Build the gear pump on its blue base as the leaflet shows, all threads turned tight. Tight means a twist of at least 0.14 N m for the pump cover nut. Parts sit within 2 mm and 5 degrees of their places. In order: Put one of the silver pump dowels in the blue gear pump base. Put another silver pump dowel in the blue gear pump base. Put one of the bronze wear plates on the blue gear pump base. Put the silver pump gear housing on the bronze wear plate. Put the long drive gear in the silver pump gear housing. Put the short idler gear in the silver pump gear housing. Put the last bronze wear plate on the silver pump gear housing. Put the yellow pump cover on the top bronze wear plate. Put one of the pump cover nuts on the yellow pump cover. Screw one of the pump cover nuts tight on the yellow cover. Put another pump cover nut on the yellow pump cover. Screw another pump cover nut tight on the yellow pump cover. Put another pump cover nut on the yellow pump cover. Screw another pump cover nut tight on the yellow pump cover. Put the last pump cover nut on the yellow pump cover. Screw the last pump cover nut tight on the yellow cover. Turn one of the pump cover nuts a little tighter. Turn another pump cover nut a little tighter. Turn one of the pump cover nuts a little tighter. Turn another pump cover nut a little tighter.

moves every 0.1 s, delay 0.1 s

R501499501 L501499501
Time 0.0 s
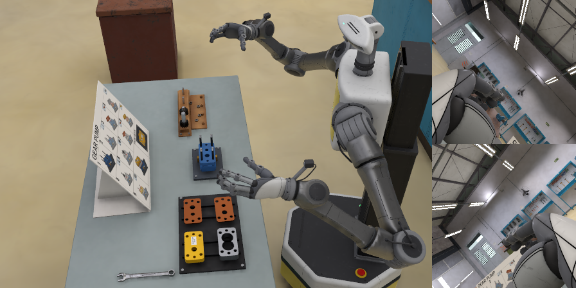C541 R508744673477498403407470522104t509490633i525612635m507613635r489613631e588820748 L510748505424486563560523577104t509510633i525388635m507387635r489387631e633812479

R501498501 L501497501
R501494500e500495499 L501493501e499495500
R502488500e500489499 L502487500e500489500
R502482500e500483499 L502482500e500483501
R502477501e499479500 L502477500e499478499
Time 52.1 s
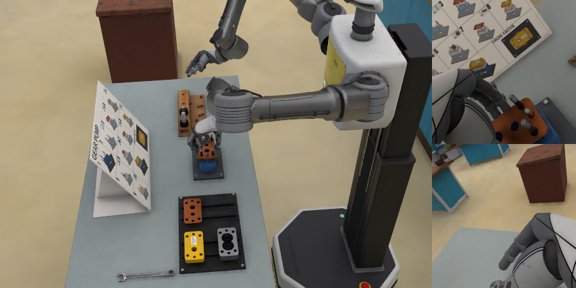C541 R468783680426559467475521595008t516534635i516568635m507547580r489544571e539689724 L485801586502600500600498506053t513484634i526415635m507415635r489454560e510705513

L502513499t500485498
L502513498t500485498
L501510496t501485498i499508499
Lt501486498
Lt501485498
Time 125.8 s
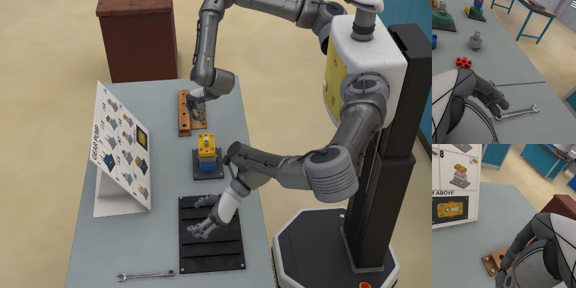C541 R476786604491599493427498568000t518540622i519563624m507548570r489546562e504688662 L479783490422559523513479597068t512491634i526407635m507407635r489456571e562700449

R510495456497480502500
R510497457498480503500
R510499457498480503500
R510500458498481503500
R509502462498483503500
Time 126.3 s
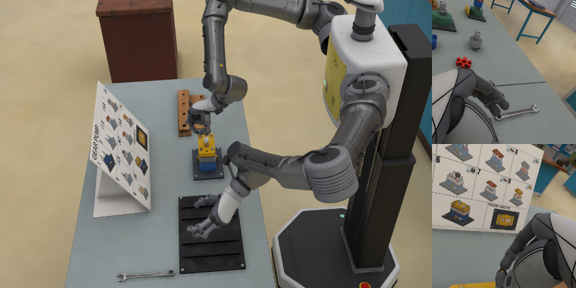C541 R480786581490599488408496539000t518540622i519563624m507548570r489546562e504688649 L479783490422559523513479597068t512491634i526407635m507407635r489456571e562700449

R506509475498488502500
R503514490498494501500
R501512499
hold
hold
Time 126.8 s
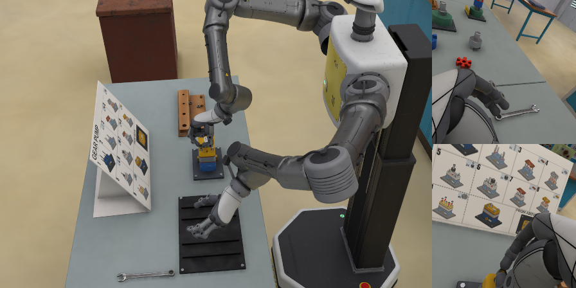C541 R481790576490598485405495531000t518540622i519563624m507548570r489546562e503691645 L479783490422559523513480597068t512491634i526407635m507407635r489456571e562700449

hold
hold
hold
R500499502
hold
R501499502t500504499i501495498
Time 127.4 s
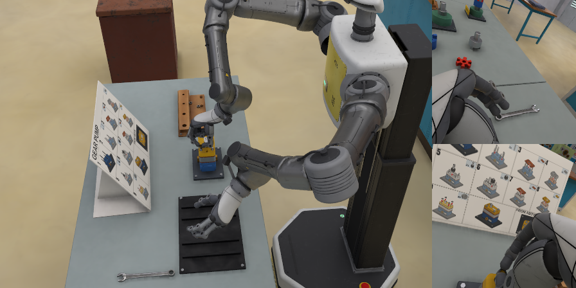C541 R481790576490598485405495531000t518540622i519563624m507548570r489546562e503691645 L479783490422559523513479597068t512491634i526407635m507407635r489456571e562700449

hold
hold
hold
R501501501
R502503501
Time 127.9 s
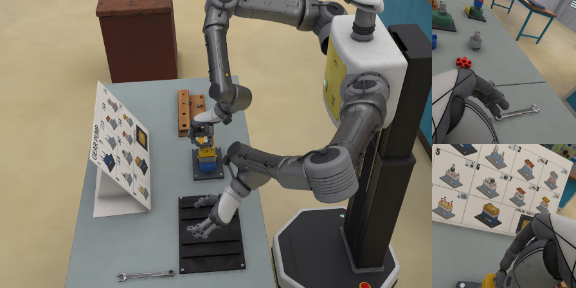C541 R481790576490598485405495531000t518539622i519562624m507548570r489546562e503691645 L479783490422559523513479597068t512491634i526407635m507407635r489456571e562700449

R502504501
R501504501
R501504501
R501503501
R502502501
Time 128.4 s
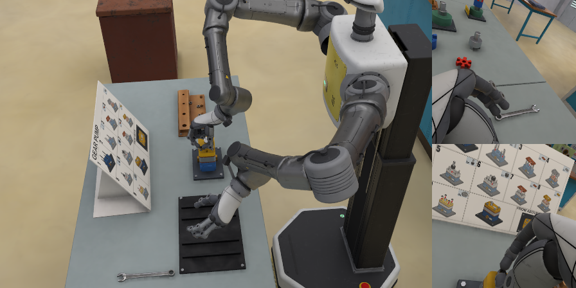C541 R481793576490598485405495531000t518539622i519562624m507548570r489546562e503693644 L479783490422559523513479597068t512491634i526407635m507407635r489456571e562700449

hold
hold
R501500500504517498500t500507498i501493497
R501500500507534496500t500510497i501491496m500501499
R500500498509542494500t501510496m500501498r500501499
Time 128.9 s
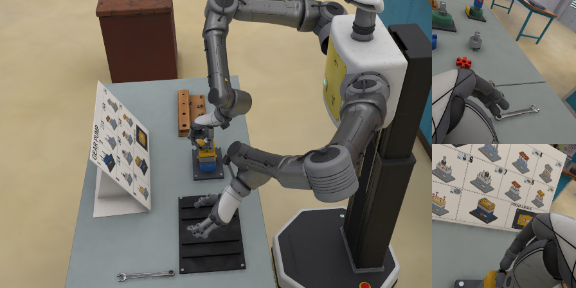C541 R481792576490599492414496552000t518539622i519562624m507548570r489546562e503696638 L479783490422559522513480597068t512491634i526407635m507407635r489456571e562700449

R500501499508543492500t501511496i502490496
R499501500506543491500t501510496i502490495r500501498
R499501500505543491500t501510496m500500499
R499501501504543490500t501510496
R499501502502543489500t501510496e505523480
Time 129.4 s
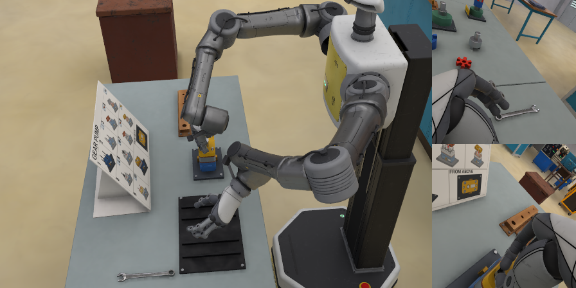C541 R481792576507600505473497596000t518539622i519562624m507549568r489547560e504709624 L479783490422559523513480597068t512491634i526407635m507407635r489456571e562700449

R499501503500543489500t501510496e505517484 Le499499500
R499501503499540491500t500508498i501493497
R499500503499527494500t500503499i500498499
R500499502499508498500t500499500i500501500
R501498501500479500500
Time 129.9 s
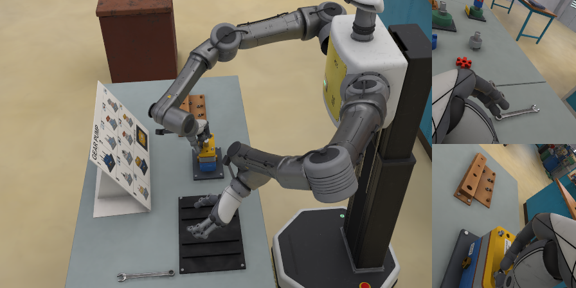C541 R481792576521598496525498597000t518539622i519562624m507548568r489547560e505715621 L479783490422559523513480597068t512491634i526407635m507407635r489456571e562699449

R501497500500454500500t500499500
R502497499500441500500t500499500i500502500e504465494
R502497499500439500500t500497500i500503500
R503498500500438501500i499504500m500499505r500498505
R503498500499438501500m500499506r500497507
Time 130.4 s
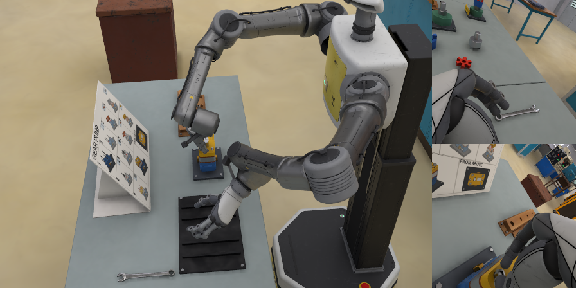C541 R481792576515598515435498576005t517536622i519566624m507548569r489546561e506699621 L479783490422559523513479597068t512491634i526407635m507407635r489456571e562699449

R502499501499439500500m500500506r500498508
R502500501500439500500t500502500i500498500m500500508r500499507
R503501501500439500500t501505500i501495500
R504501501499443500500i501495500
R503500502499465500500t501505500i501495500
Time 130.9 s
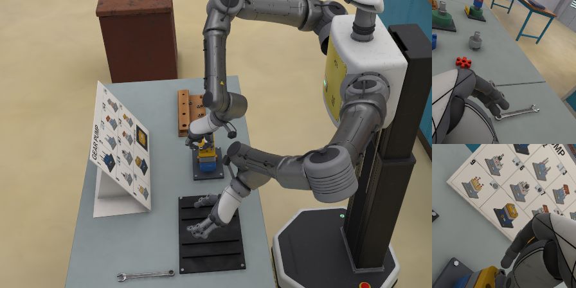C541 R481793576492598521404499470000t518539622i519564624m507547580r489544571e506685636 L479783490422559523513479597068t512491634i526407635m507407635r489456571e562699449

R501500502498492500500t500501500i500499499
R499500500498524500500t500503499i501495497m500500499r500500499
R499501500499547500500t500504498i501494497m500500497r500500497
R499500500500559500500t500504498
R499501501500562500500t500505498m500500497r500500497
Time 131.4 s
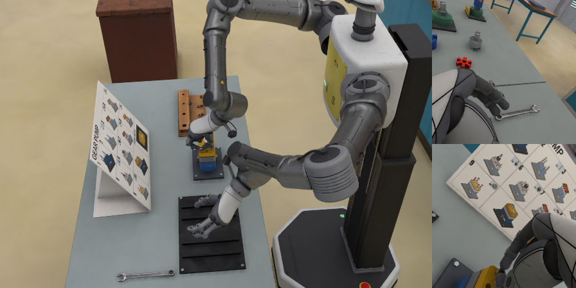C541 R481793576502598520402498520000t518539622i519563624m507547577r489544569e505690630 L479783490422559523513479597068t512491634i526407635m507407635r489456571e562699449

R499501502500562500500t500506498m500500497r500500497
R499501503500562500500t501507498i501494497m500500497r500500497
R500501503500562500500t501508498m500500497r500501497
R500501503500562500500i501493497m500500497r500501497
R500501503500562500500t501509497i501492496m500500497
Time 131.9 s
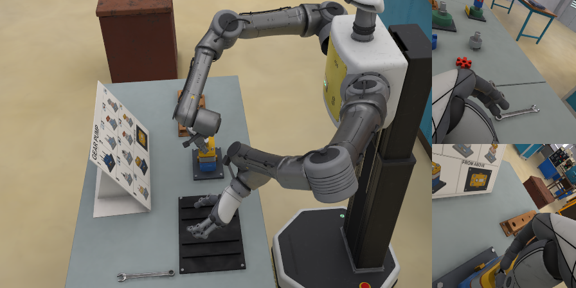C541 R481793576519598507472499596000t518539622i519563624m507548573r489545564e505707620 L479783490422559523513479597068t512491634i526407635m507407635r489456571e562699449

R501501504501558500500t501507498i501493497
R501500503500539499500t500502499i500498499m500500501r500500501
R501498503500518499500t500499500i501500500m500500502
Ri500501500
Rt500499500i500502500
